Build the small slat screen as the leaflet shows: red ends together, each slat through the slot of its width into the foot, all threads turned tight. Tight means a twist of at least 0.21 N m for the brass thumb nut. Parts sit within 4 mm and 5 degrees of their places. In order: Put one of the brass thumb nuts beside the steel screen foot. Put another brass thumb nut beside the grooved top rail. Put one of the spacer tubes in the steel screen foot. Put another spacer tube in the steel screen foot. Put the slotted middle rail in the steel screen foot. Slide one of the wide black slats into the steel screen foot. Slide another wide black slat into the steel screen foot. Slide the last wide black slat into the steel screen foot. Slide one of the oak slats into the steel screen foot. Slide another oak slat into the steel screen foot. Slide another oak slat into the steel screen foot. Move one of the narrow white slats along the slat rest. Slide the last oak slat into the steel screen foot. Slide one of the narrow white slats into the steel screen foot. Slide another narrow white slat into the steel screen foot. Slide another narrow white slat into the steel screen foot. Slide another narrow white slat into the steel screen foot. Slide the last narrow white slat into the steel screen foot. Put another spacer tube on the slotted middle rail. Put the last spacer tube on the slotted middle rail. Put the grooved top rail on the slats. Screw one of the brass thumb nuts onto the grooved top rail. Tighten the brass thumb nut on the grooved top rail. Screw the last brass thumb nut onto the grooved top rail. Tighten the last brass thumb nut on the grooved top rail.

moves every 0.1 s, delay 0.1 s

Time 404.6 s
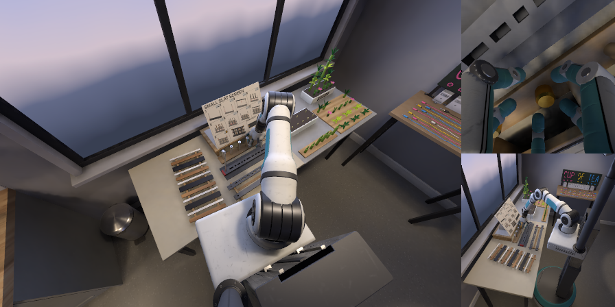C557 R539744436488599510446485583061t500462646i537488647m522531646r478531646l463488647e539602365

R499505500t500499500
Rl500500499
R500500499
Rt500501500i497501499m499499500r501499500l503501499
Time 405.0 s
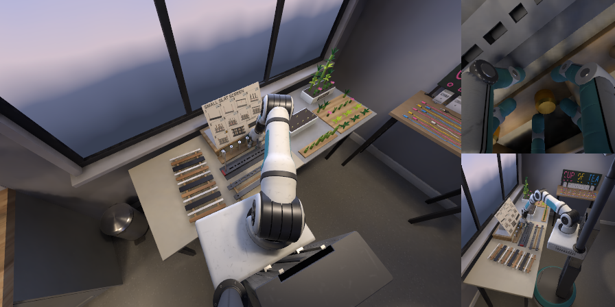C557 R539746436488599510446485583062t500461646i537488647m523531646r477532646l463488646e539605366

Rt500505500i494502499m497497500r503496500l506502500
Rt500508500i491503499m495494500r505493500l509503500
Rt500510500i490503500m494492500r506492500l511503500
Rt500511500i489503500m493491500r507491500l511503500
Rt500511500i489503500m501502500r500501500l511503500
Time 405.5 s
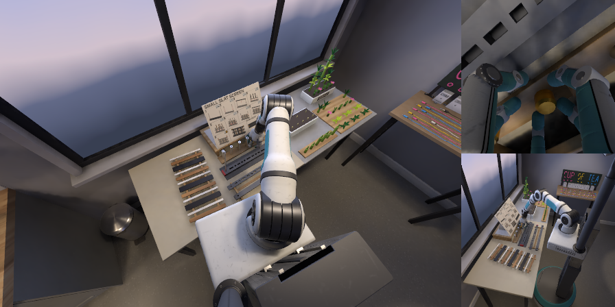C557 R539746436488599510446485583049t500469646i529491646m520527647r481526647l471491647e539605366

R500499498t500505500i495502500l505502500
Rt500504500i495502500l504502500
Rt500501499i498501498m496495498r504495498l503501498
Rt500504498i493502497m492489497r507490497l507502497
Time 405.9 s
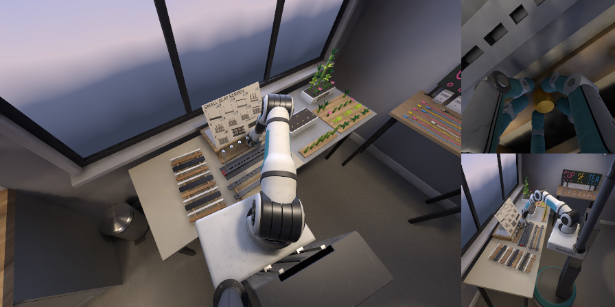C557 R539746436488599510446485583043t500478646i520493647m520528647r481526647l480494647e539605366

Rt500501500i499500500m500499500r500499500l501500500
Rt500499501i501500501m500501500r501501500l499500501
Rt500502499i497502498m497498498r504498498l503501498
Rt500507497i491503495m493492496r507492496l509503495
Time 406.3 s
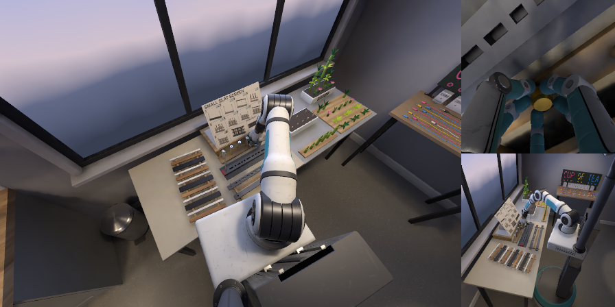C557 R539746436488599510446485583036t500480646i517494646m518524646r482523646l483494646e539605366

Rt500507497i490503495m493491496r507491496l510503495
hold
Rr506493496l508504496
hold
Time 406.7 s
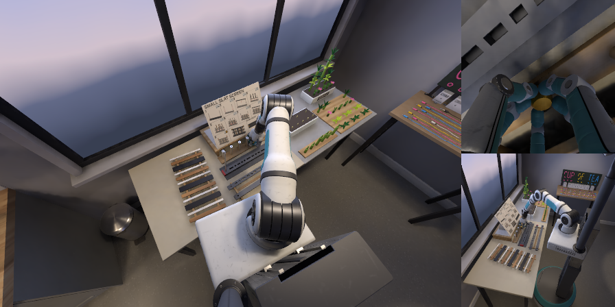C557 R539746436488599510446485583028t500486643i515493645m516520645r484520645l486494644e539605366

R500498499i492505495
R502494500
R505488499
R511481496
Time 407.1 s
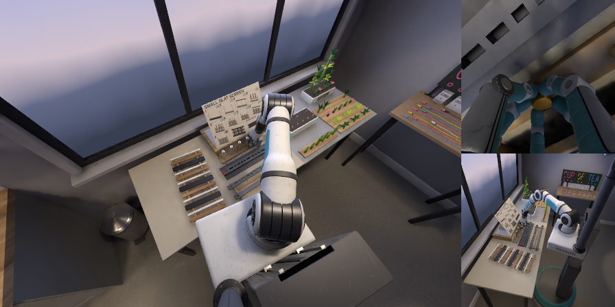C557 R540745436488599510446485583027t500486643i515493645m516520645r484520645l486494645e540604365

R518476491
R525477481
R530483472
R531490465
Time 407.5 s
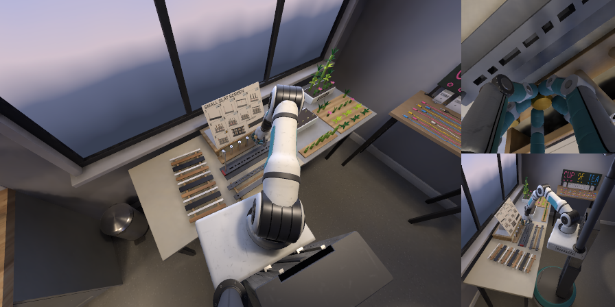C557 R549736430488599510446485583027t500486643i515493645m516520645r484520645l486494645e544594363

R530496461
R529498463
R531498467
R534499474
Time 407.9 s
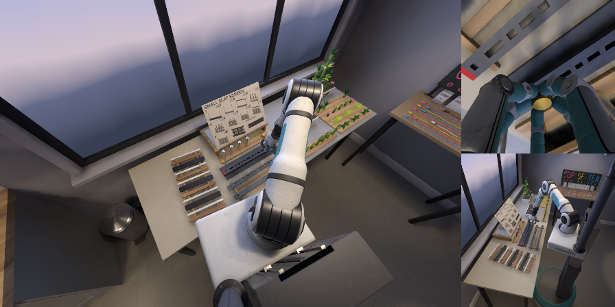C557 R562734415488599510446485583027t500486643i515493645m516520645r484520645l486494645e553586358

R537500483
R540500493
R542500500
R544501506
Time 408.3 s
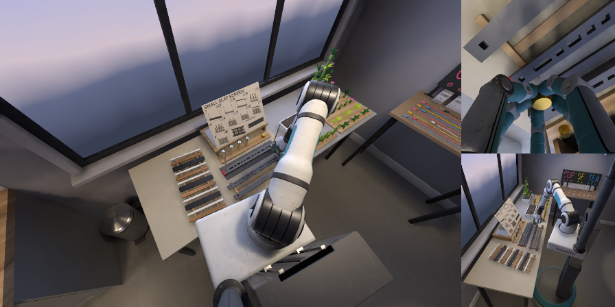C557 R579734409488599510446485583027t500486643i515493645m516520645r484520645l486494645e563585354

R545502510500500499500
R538508511
R529515510
R518517506l508505495
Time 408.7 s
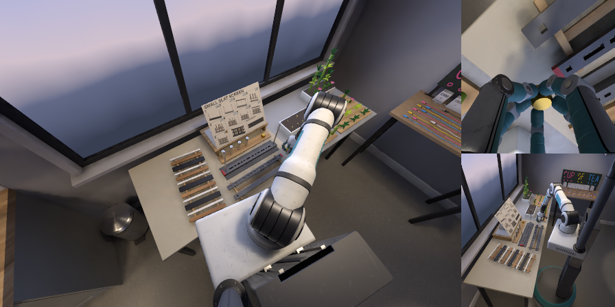C557 R596737413488599510446485583027t500486643i515493645m516520645r484520645l486494645e572594353

R509514503
R503507501
Rr507494496
R500498499
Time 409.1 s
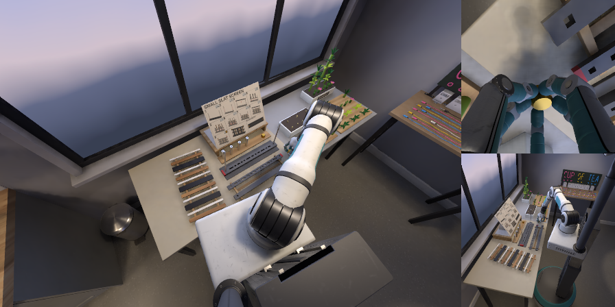C557 R601743415488599510446486583027t500486643i515494645m516520645r484520645l486494644e574603353

Rm493495497
R500499499
R499501499
R499504499m494494496
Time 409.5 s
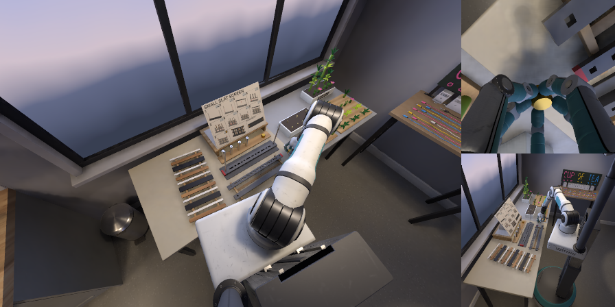C557 R601743416489599510446486583027t500486643i515494645m516521645r485520645l486494644e575603353

R500509499
R500511499
R500509499
R499506499i494503497m495496497r504495497l506503497
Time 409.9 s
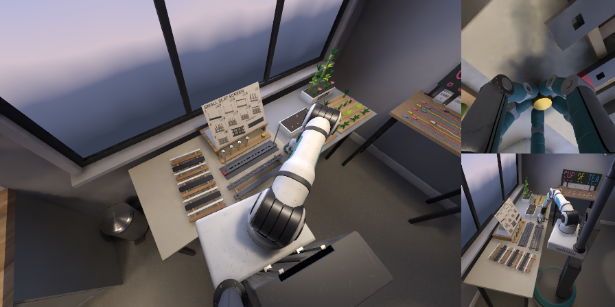C557 R601748416489599510446486583027t500486643i515494645m516520645r485520645l486494644e575607354

R499502499t500501500i498501499m498499499r502498499l502501499
Rt500499500i501500500m500500501r500501500l499500500
Rm500501500
Rt500499500r500501500l499500500
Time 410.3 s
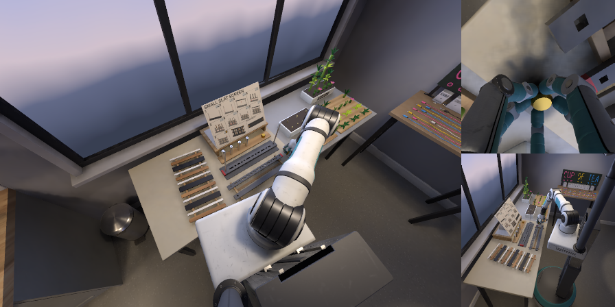C557 R601749416489599510446485583030t500486644i517493645m517521645r484521645l485494645e575608354

Rt500499500i501500500m500501500r500501500
Rt500497500i503499500m502502500r499503500l497499500
Rt500489501i510498500m505507500r496507500l490497500
Rt500486502i512497501m506510501r494508501l486497501
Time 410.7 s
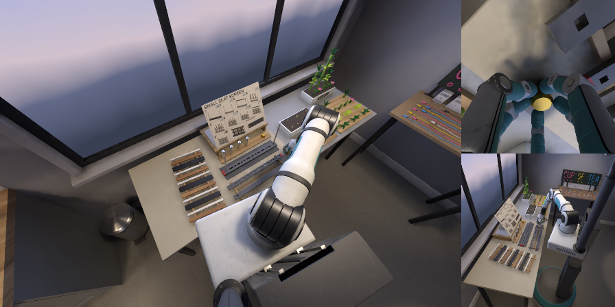C557 R601749416489599510446485583034t500483644i519492645m518523645r483523645l483493645e575608354

Rt500488502i510498501m504507501r496506501
Rt500493502i506499501
Rt500496501m500500501r500500501l497499501
Ri502500501m499499501
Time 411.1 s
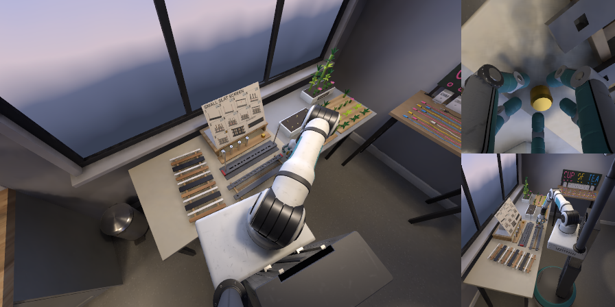C557 R601749416489599510446486583054t500469646i529490646m523531646r478530646l471490646e575608354

Rm498498500r502498500
Rm498498500r502498500l499500500
Rm498498500r502498500
Rm498498500
R500498498m498498500
R500494498
R500488498t500498500i502499500m501501500r499501500l498499500
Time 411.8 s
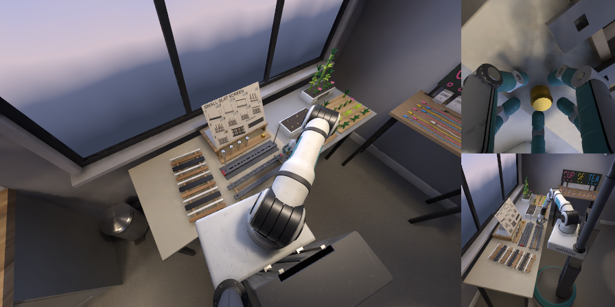C557 R601749416489599510446486583051t500467646i531490647m520528647r481527647l469490646e575608354

R498479496t500494500i505498500m503504500r497504500l495498500
R493472494t500493500i507498500m504505500r496506500l493498500
R481471491m503504500
R468476488
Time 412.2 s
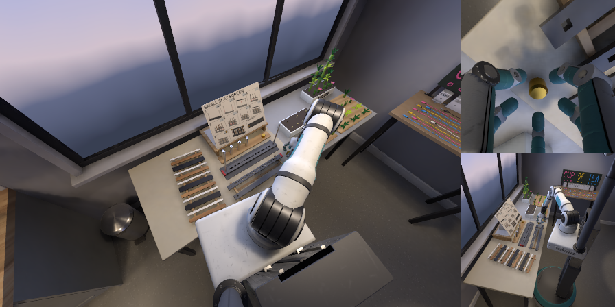C557 R601743415489599510446485583057t500463646i534489647m521529647r479529647l466489646e574600353

R459485486500501499500
R454493487500502498500
R454498492500502498500
R456499498500502499500
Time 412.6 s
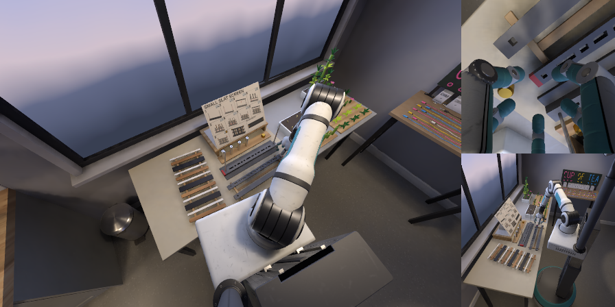C557 R584734409491599511447486584064t500460646i538488647m523532647r477533647l462488646e565586353

R459499505501502499500
R462499513501501498500
R466498523500501498500
R470499530500502499500
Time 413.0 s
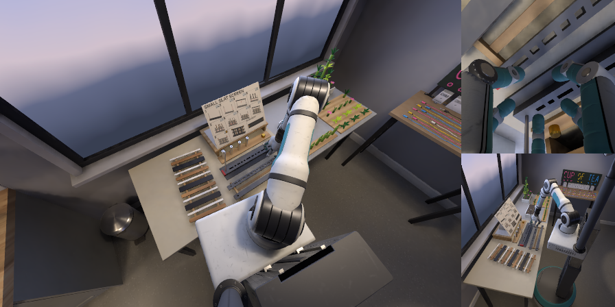C557 R565734412494599512449487585064t500460646i538488647m523532647r477533647l462488646e554583357

R475500534501502499500
R480500536501501499500
R487500535501501499500
R493501532501501499500
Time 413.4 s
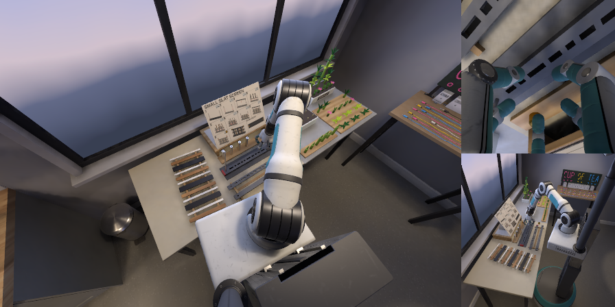C557 R555734425496599512451488586064t500460646i538488647m523532647r477533647l462488646e545589361

R500501529
R508502526
R514502523
R517502520
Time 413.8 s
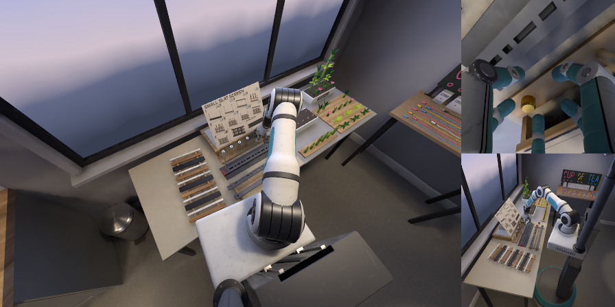C557 R553735439497599512451488586064t500460646i538488647m523532647r477533647l462488646e544599364

R514502515
R510501510
R505499504
hold
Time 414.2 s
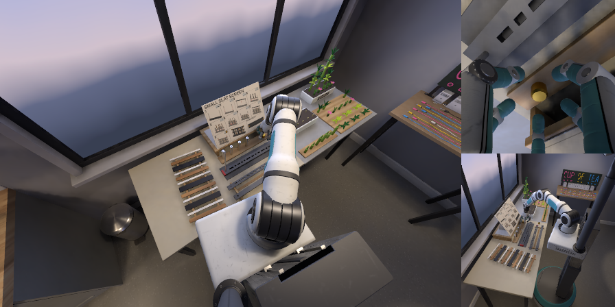C557 R560737448497599512451488586064t500460646i538488647m523532647r477533647l462488646e547607365

R500498499
R500499499500501499500
R500499499
hold
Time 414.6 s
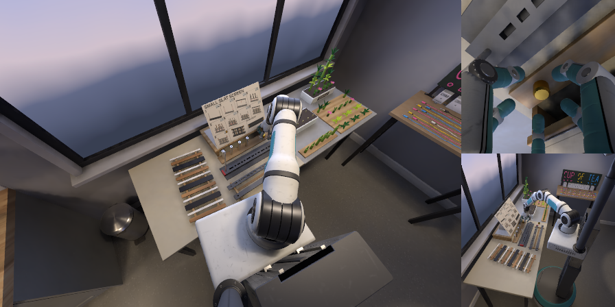C557 R560737448498599513452488587064t500460646i538488647m523532647r477533647l462488646e547607365

hold
hold
R500502500
R501506501501499500500
R502510502
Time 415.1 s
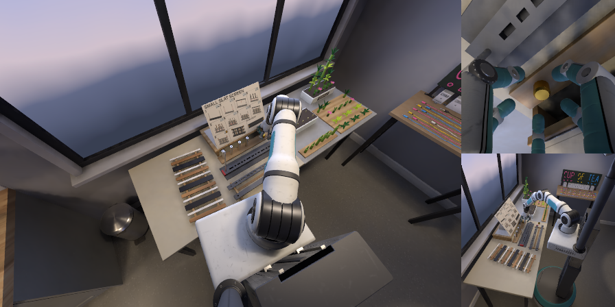C557 R560737448498599512452488587064t500460646i538488647m523532647r477533647l462488646e547608365

R503513502
R502514501
R501512501
R500508501
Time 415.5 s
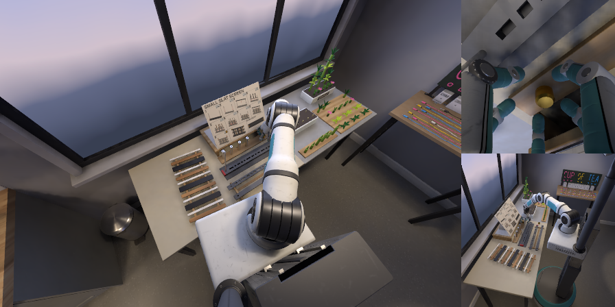C557 R561743449498599513451488586064t500460646i538488647m523532647r477533647l462488646e547615365

R500505500
R500502499
hold
hold
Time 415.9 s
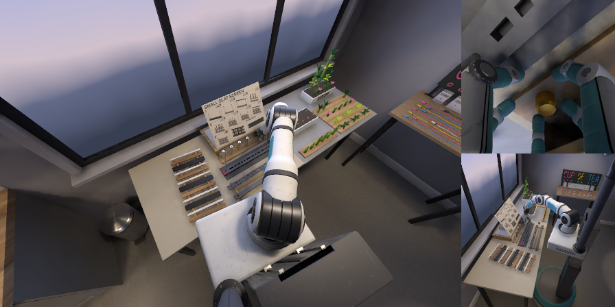C557 R562746450498599513451488586064t500460646i538488647m523532647r477533647l462488646e547618365

Rt500503500i496501500m498497500r502496500l503501500
Rt500506500i492502500m496494500r504493500l506502500
Rt500509500i490503500m494492500r506491500l509503500
Rt500510500i489503499m493491500r507491499l510503500
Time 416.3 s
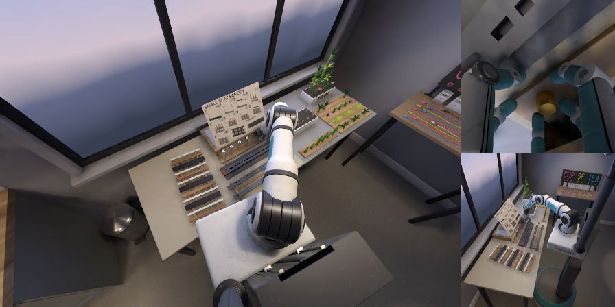C557 R562746450498599513451488586055t500464646i534489647m521529647r479529647l465489646e547618365

Rt500511500i489504499m500500499r502498499l511503500
Rt500511500i489503500m501502499r500501499l511504500
Rt500504500i495502500l505502500
Rt500504500i496501500l505502500
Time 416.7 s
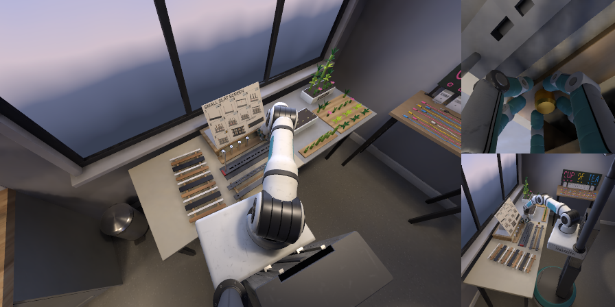C557 R562746450498599513451488586043t500478647i521493647m521527646r480525647l477493647e547618365

Rt500501499i497501498m497498499r503498499l503501498
Rt500505498i493502497m494494498r506493498l507502497
Rt500507496i490503494m492490495r508490495l510503494
Ri491503495m492491496r508491495
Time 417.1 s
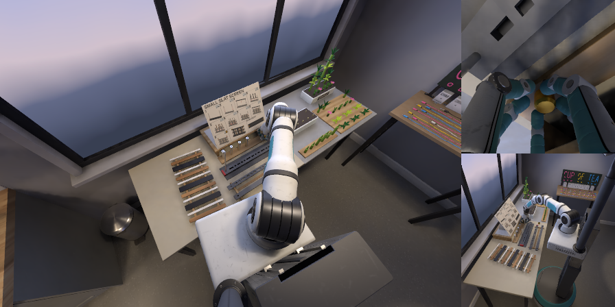C557 R562746450498599513451488586036t500481645i516495645m519524646r482522646l483495645e547618365

hold
hold
hold
Rm494495497
hold
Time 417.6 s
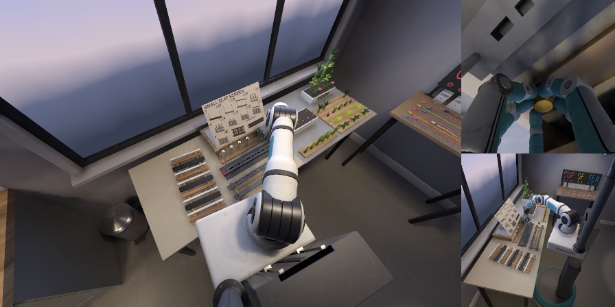C557 R562746450498599513451488586030t500486642i513494643m518521645r482520645l487495642e547618365

hold
hold
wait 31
R499496498
R497491497
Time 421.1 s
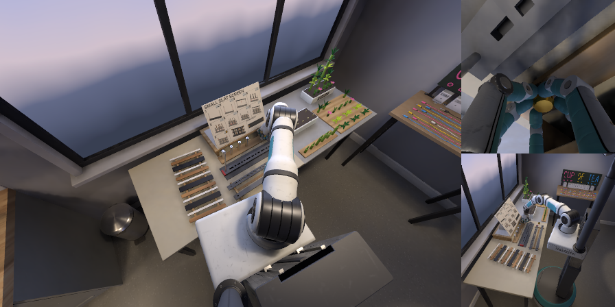C557 R562746450498599513451488586030t500486642i513494643m519521645r482520645l487495642e547618365

R493486492
R488482485
R482481478
R477483471
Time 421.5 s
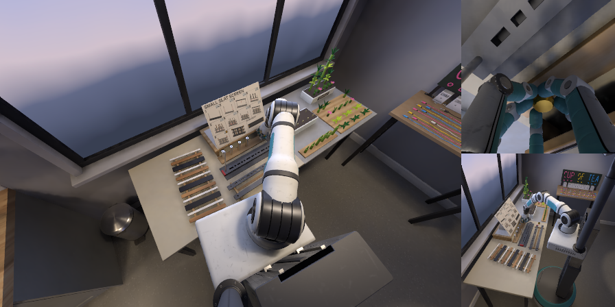C557 R559741447498599513451487586030t500486642i513494643m519521645r482520645l487495642e546609365

R480486466
R490489463
R503492461
R515495460
